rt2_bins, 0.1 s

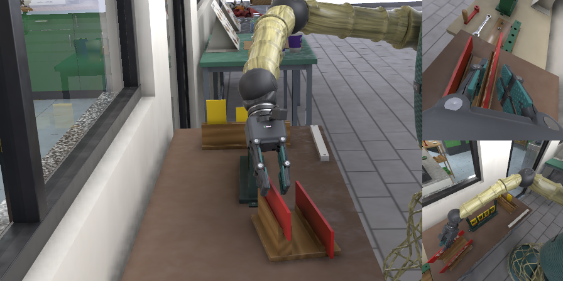R 640 546 129, -11 68 -72, 99 16 0, 30. Camera 708 1708 611, 5 -95 -31, -100 -4 -4

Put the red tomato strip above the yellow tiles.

0 128 128 128 128 128 128 187
